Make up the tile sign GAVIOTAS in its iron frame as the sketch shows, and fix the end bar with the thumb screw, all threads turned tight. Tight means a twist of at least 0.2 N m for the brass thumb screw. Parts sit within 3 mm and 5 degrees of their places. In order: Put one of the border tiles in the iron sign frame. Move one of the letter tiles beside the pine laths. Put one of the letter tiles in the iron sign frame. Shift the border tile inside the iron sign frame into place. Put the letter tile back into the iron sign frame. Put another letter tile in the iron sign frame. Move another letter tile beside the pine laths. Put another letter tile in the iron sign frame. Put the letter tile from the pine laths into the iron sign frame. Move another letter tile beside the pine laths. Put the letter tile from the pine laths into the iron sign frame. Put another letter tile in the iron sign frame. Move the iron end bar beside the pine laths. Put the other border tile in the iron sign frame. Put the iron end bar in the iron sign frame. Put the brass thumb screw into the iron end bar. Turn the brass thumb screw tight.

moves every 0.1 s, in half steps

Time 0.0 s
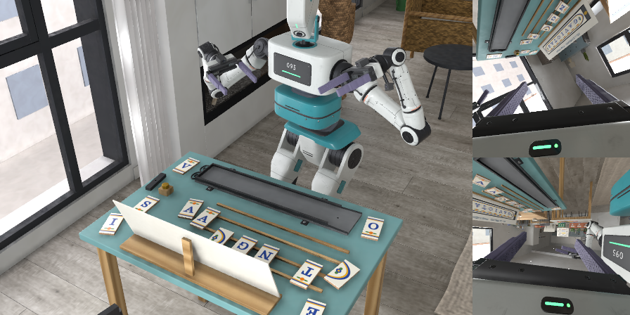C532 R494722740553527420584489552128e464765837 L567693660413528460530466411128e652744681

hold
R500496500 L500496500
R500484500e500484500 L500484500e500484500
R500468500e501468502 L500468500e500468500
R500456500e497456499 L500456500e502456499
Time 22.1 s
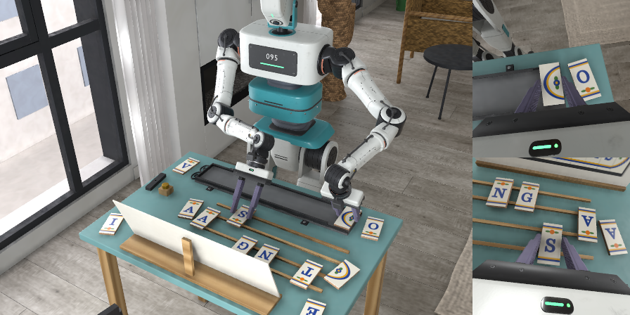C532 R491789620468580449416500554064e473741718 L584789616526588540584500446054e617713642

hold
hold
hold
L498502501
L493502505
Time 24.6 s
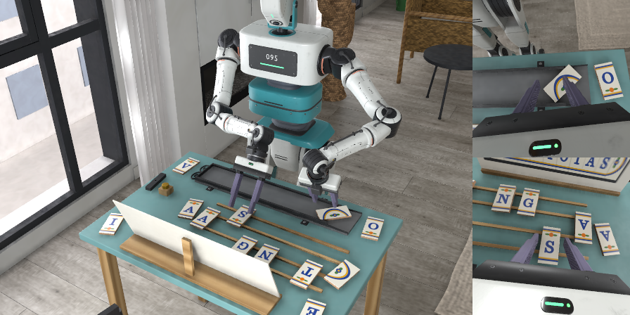C532 R491783620468580449416500554067e472740717 L565781626522588541589499454060e613712639

R480450516 L441472501504432500500
R467462525 L434486499504424500500
R459478532 L433496497504422499500
R452492537502500499500 L433500497503422501500
R452498537e454510530 L431500498503424501500
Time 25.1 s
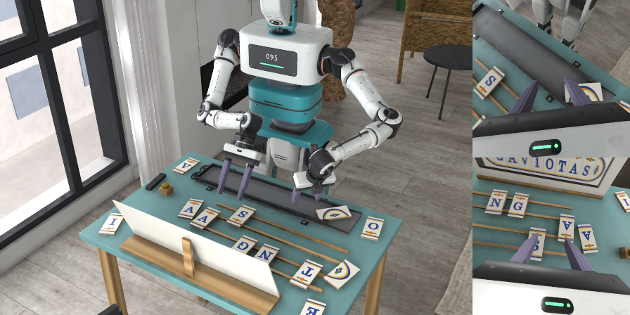C532 R482774628468580449415501553070e463742722 L547777626489587548597500523070e613713640

R453502539502500499500 L432500495503424501500
R451502540 L432500495501424502500e533500513
R451502540 L434500495501422502500e535496515
R451500540502502499500 L434500495501422504500
R450502538 L435500492501424504500
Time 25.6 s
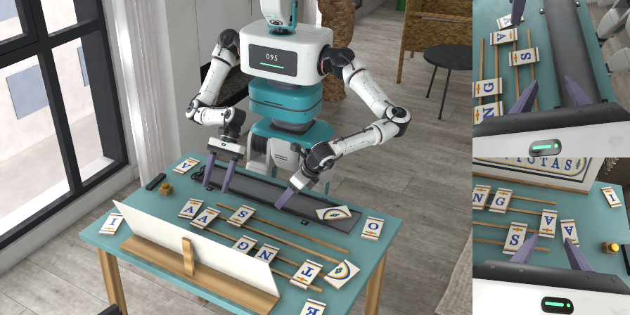C532 R468774639469581450416501554070e451744732 L528777624458586529556500583070e621714644

R452502537504500499500 L435500492501424504500
R452500537 L436500494501424504500
R454502538 L440500494501426504500
R454502538 L440502494501426502500e473536502
R452500537502500499500 L438500493501424502500e451552501
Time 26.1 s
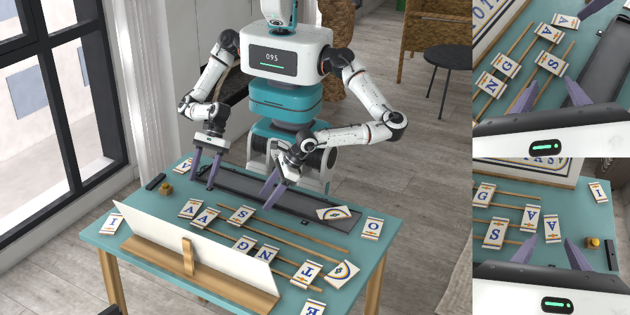C532 R454774650470582451415501553070e442745744 L509777622448585490481500598070e620718645

R450500538 L437500491499422503500
R453500539e465488545 L439498491497422503500
R456502536502500499500 L448498492497428503500
R462502529 L457500493499438503500
R470500524 L466502494498452501500
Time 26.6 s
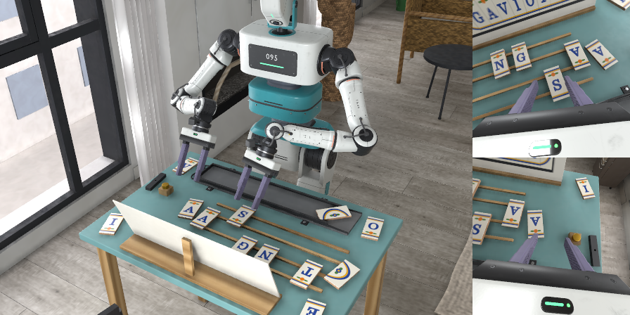C532 R443774659470582452415501553070e433743756 L496777621461583460428500570070e596732646

R477500519 L473502495498464501500
R485500512 L482502498498476501500
R491500505 L491504499498488501500
hold
hold
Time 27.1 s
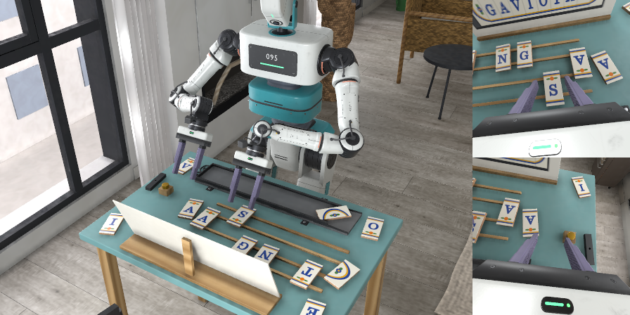C532 R439774662470583452415501553070e431742760 L491778620470583452416500554070e586736648

L500500500500500500500
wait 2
L501510502
L503524501
L504536500
L507542502
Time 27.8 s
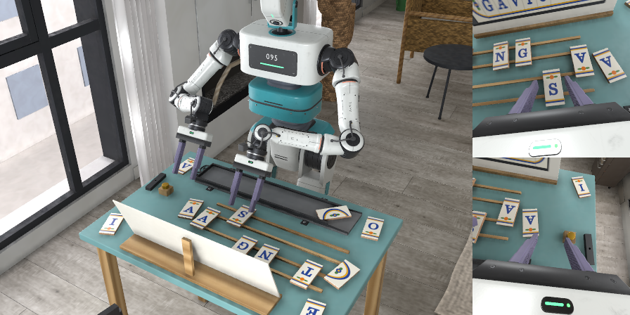C532 R439774662470583452415500553070e431742760 L492782620470583452416500554070e587737649

L505538502
L503530501
L500520500
L498510501
L500504500
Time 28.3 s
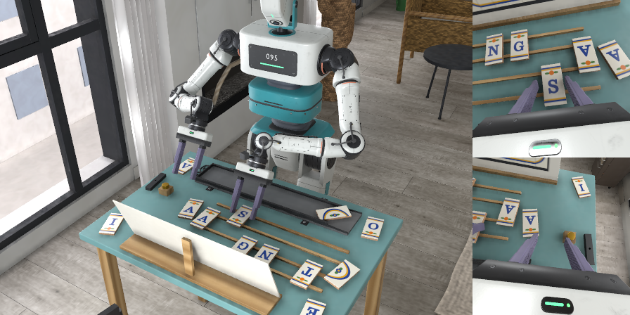C532 R439774662470583452415500553070e431742760 L493789620470583452416500554070e588740651

L500502500
hold
L501500502500498500475
hold
hold
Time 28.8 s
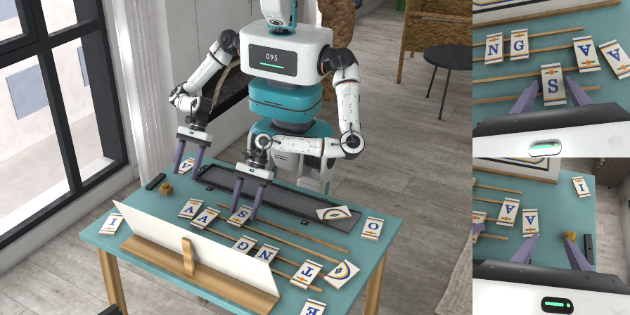C532 R439774662470583452415500553070e431742760 L493790621470583452415500553070e588740651

hold
hold
hold
L499498498
L499488498e501490491
L500474500
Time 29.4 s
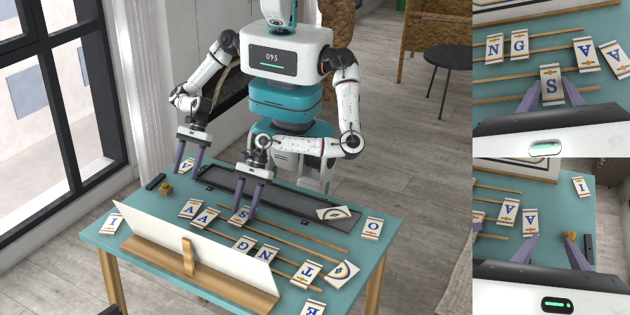C532 R439775662470583452415500553070e431742760 L493789620470583452415500553054e588739650

L508456499
L521444499
L547452495
L576470493
L593486491
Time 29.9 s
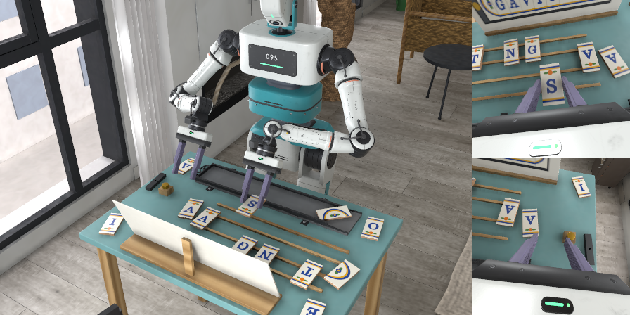C532 R439775662470583452415501553070e431742760 L503777620470582452415500553054e597735648

L597496492
L599502491e602462509
L598502489
L597500492502500499500
L597500492
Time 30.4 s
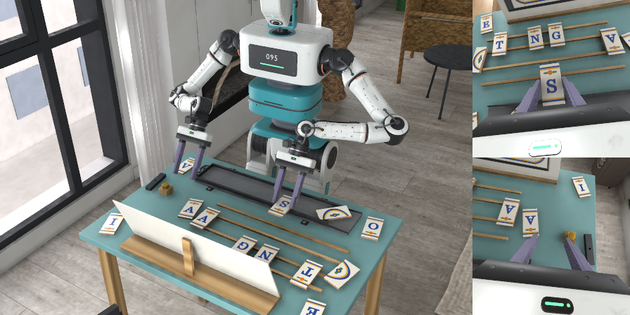C532 R439775662470583452415501553070e431742760 L530777617470583452415500553054e626724652

L597500492
L597500492
L599500491
L598500489
L596502490
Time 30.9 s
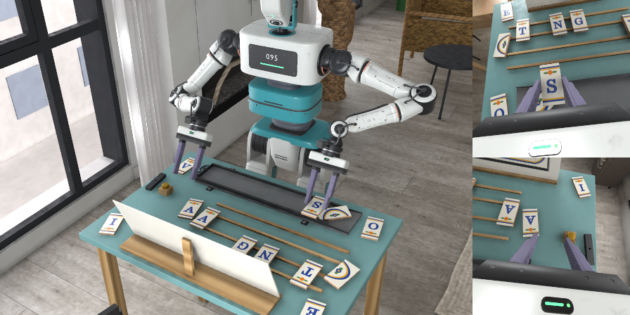C532 R439774662470583452415501553070e431742760 L555777615470583452415500553054e648699662

L595504492
L587510493
L573518494
L554522495
L537524497499500498500
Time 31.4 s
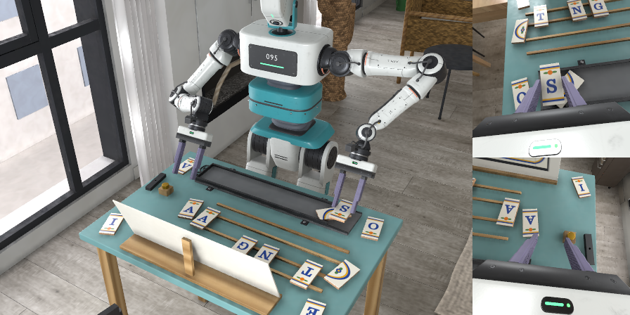C532 R439774662470583452415500553070e431742760 L579781613470583453415500553054e653678669

L520520497
L508514499
L502506499
hold
hold
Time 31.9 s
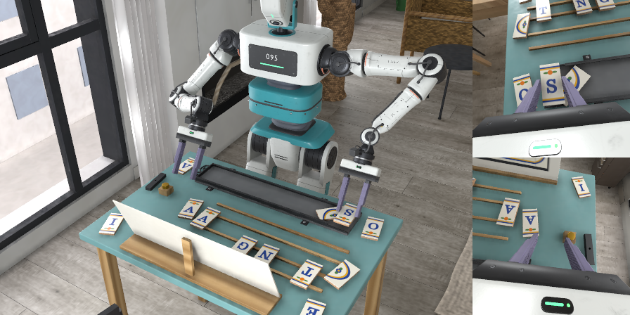C532 R439774662470583452415500553070e431742760 L582784612470583452415500553054e653679669

L497506503
L496510506
L496514506500502500500
L493514505
L495510504
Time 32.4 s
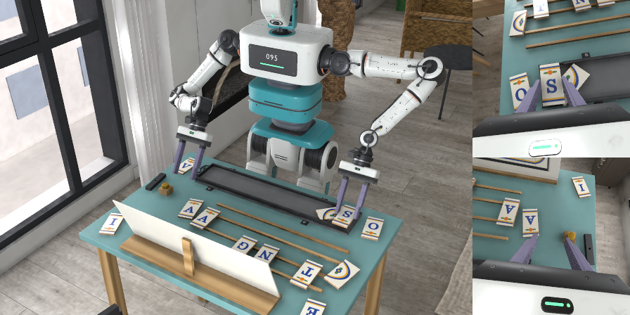C532 R439774662470583452415500553070e431742760 L581787613470583453416500554054e653682668

L496506501500500500510
L496506501501500502506
L498504501
hold
hold
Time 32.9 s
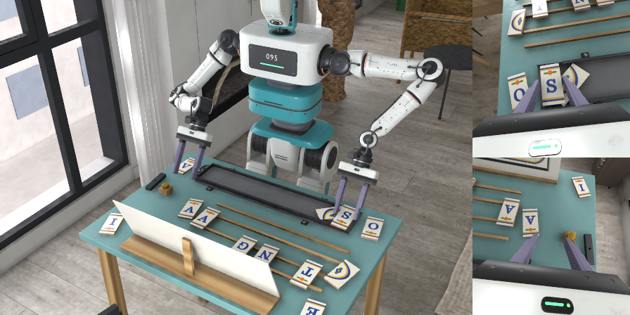C532 R439775662470583452415500553070e431742760 L580787614469583453416499554060e653682668

hold
L500502500
L493502505
L485502510
L472502517
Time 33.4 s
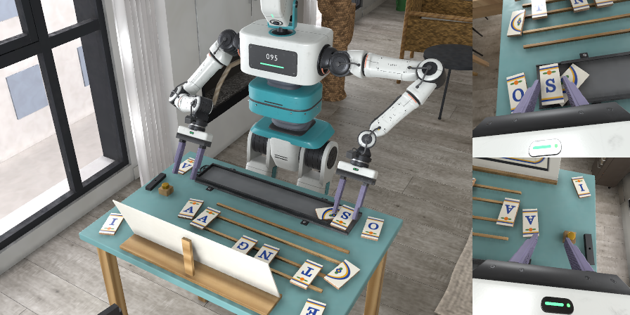C532 R439774662470583452415500553070e431742760 L579787615469583453416500554060e653683667

L465502521
L460502525
L459502528
L459504528
L459506528
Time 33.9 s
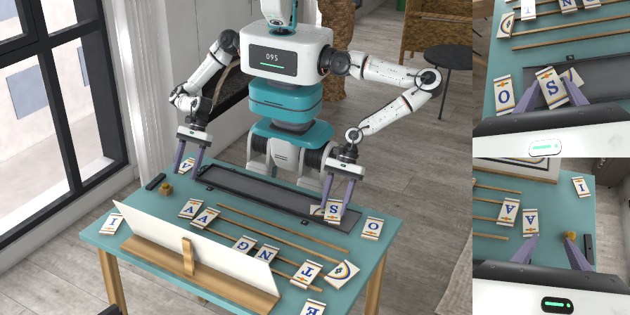C532 R439774662470583452415500553070e431742760 L569787621471583452415501553062e652691665

L469504520
L481504511
L486504509
hold
hold
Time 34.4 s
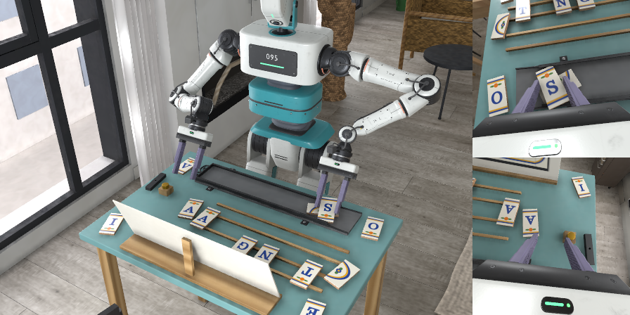C532 R439774662470583452415500553070e431742760 L565787623471583452415501553062e650695664

L494488507
L489472506
L480456499
L476460498
hold
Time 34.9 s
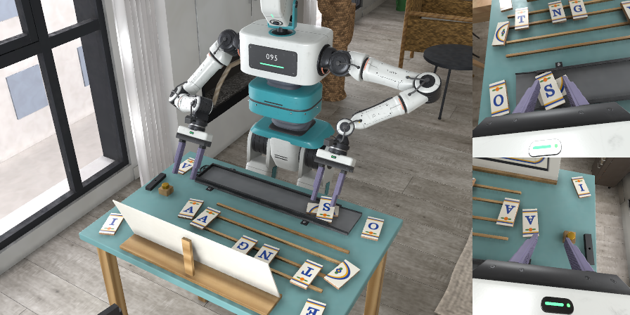C532 R439774662470583452415500553070e431742760 L561780624470583453416500554060e650694664

hold
hold
L502502499502496499510
L504504500503492497500
L508506499505486496500
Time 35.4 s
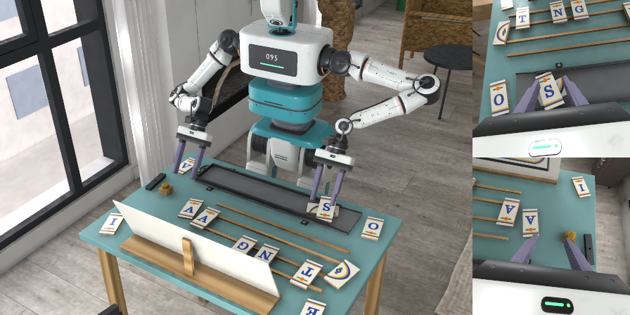C532 R439774662470583452415500553070e431742760 L562780623472584453414500552069e650695663

L508508499508482497500
L510510498508480497500
L511514500507480495500
L511516500507482495500
L508516499508484497500
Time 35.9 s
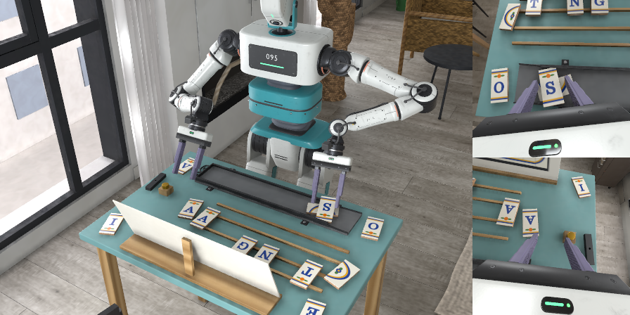C532 R439774662470583452415500553070e431742760 L564783624482587455407500537070e647702661

L506518500506488498500
L504520500504492499500
L502518499
L500512500
hold
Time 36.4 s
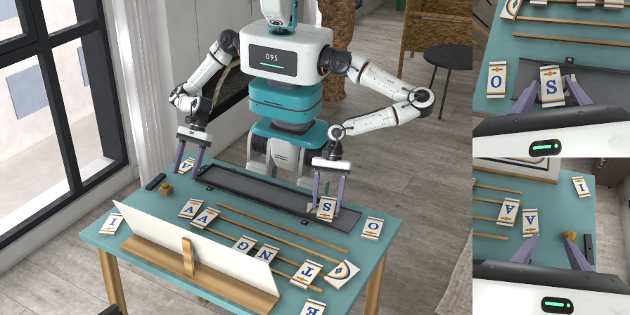C532 R439774662470583452415500553070e431742760 L565787623487589457404500529070e646705661

hold
L502500499500500500475
hold
L500500500
hold
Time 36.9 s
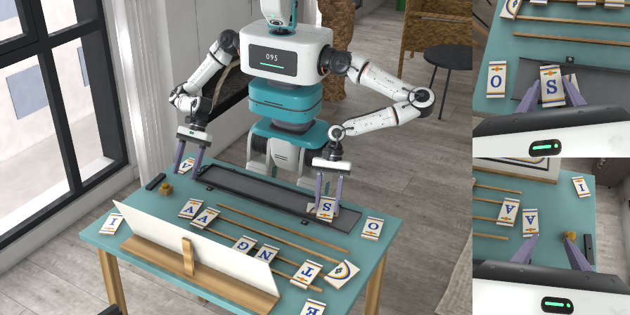C532 R439774662470583452415500553070e431742760 L565788623487589457404500529054e646705661

hold
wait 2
L501498502
L501498504
L503496508
L503496509
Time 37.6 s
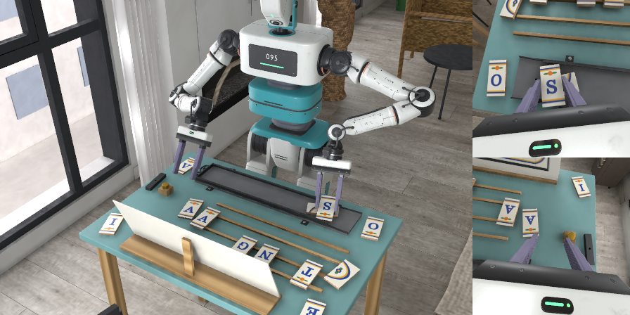C532 R439774662470583452415500553070e431742760 L566787624487589457404500529054e646705661

L501496508
L501496508
L501490504498500501500
L500480500494500502500
L497464497490500502500
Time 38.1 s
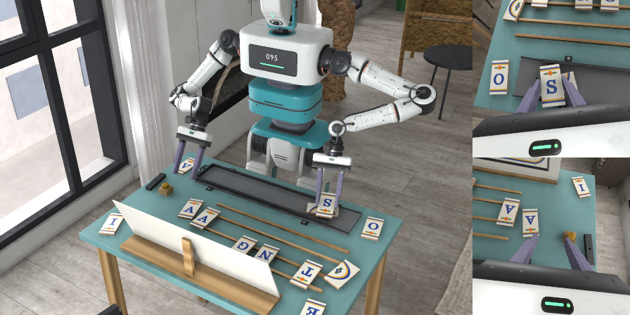C532 R439774662470583452415500553070e431742760 L566784626486588454404500529054e647703661

L494454489486502503500
L475464467487508505500
L455482442489516504500
L442494425491520503500
L438500419491520503500
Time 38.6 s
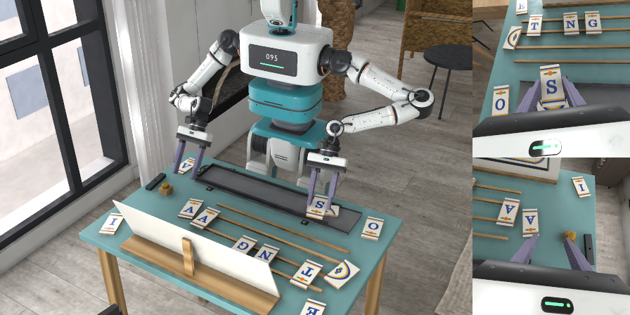C532 R439775662470583452415500553070e431742760 L557777614478582448408500539054e645706659

L436500415489520506500
L437502417489520506500
L445512427493518505500
L457522441495512504500e466528483
L472530459e472522487
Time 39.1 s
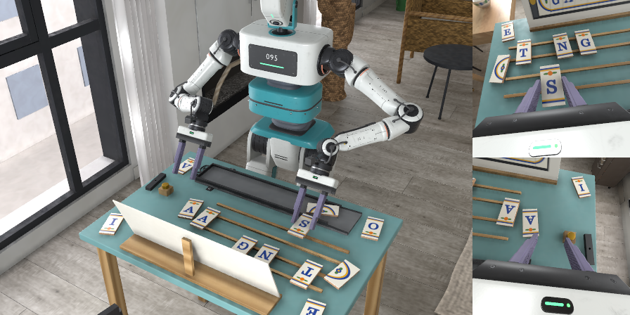C532 R439774662470583452415500553070e431742760 L541781592466578447416500554054e635716654

L482532475498502501500
L490524485
L495512491
L499506496
L500502500
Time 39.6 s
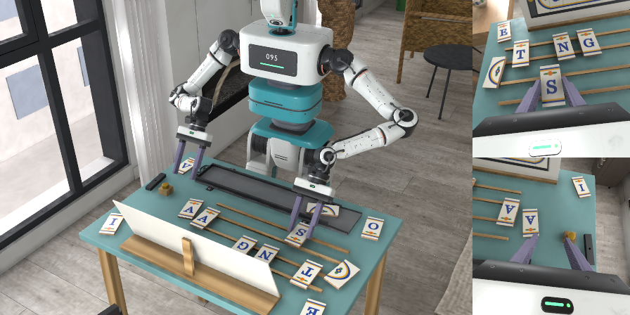C532 R439774662470583452415500553070e431742760 L539786589466577447416500554054e631720653

hold
hold
L501508504
L505516507500498500500
L505518507
L501514504
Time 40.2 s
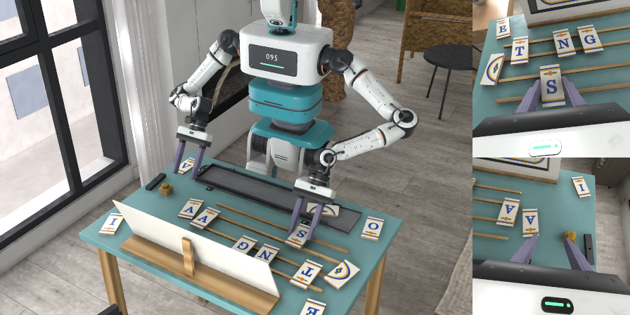C532 R439774662470583452415500553070e431742760 L540788590466577446416500554054e631721653

L501512502
L501508502500500500513
hold
hold
hold
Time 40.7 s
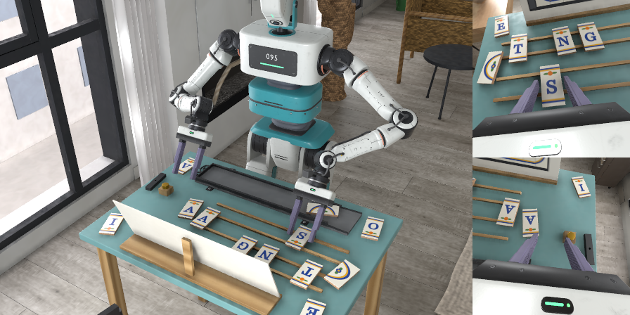C532 R439774662470583452415500553070e431742760 L540790590466577446416500554066e631721654

hold
hold
L500488500
L500474500
L505458509500508500500
L511448524502522499500
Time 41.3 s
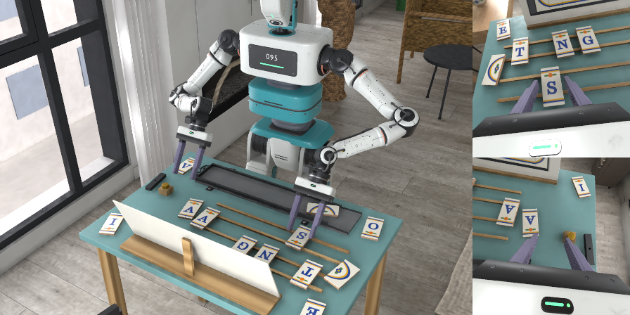C532 R439775662470583452415500553070e431742760 L540785591465577447417500556067e633718654

L520460548505544496500
L528480569506562493500
L532492576506566493500
L532498574506566493495
L532500574504566494500
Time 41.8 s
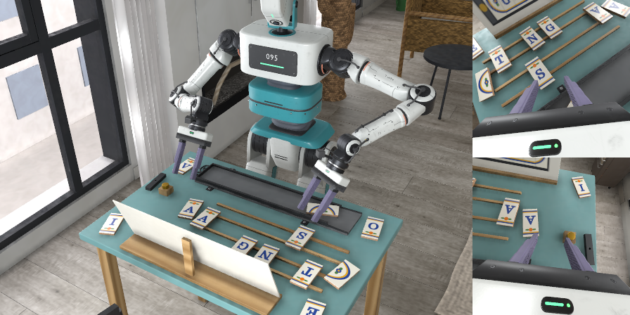C532 R439774662470583452415501553070e431742760 L547779606449581471451501587067e646700659

L533500573504566492500
L533502571502564493500
L528502564502558495500
L524504553502546495500
L519506540500536496500
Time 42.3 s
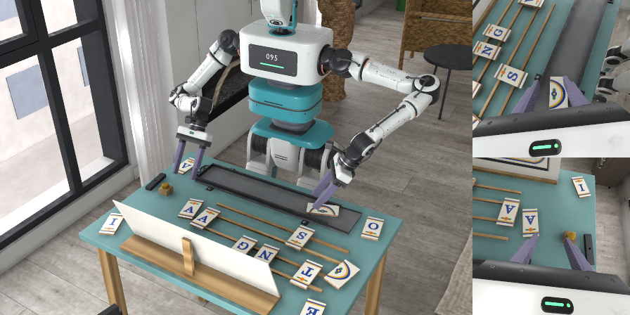C532 R439774662470583452415500553070e431742760 L555779625447585503506500600062e649694662

L512508526501524497500
L507510512501512497500
L502508506
hold
L500500500
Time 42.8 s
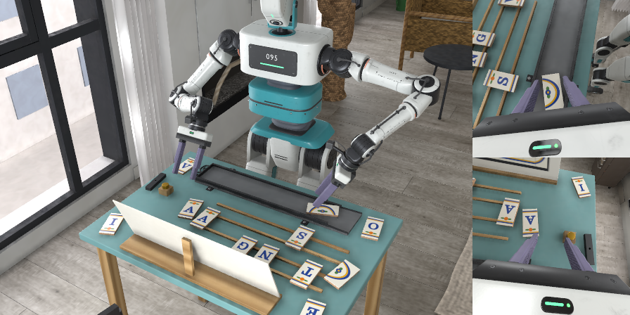C532 R439774662470583452415500553070e431742760 L558781630450586511521500598062e649695662

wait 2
L499508498
L499518498
L500528500
L502532499498500501500
L500528500
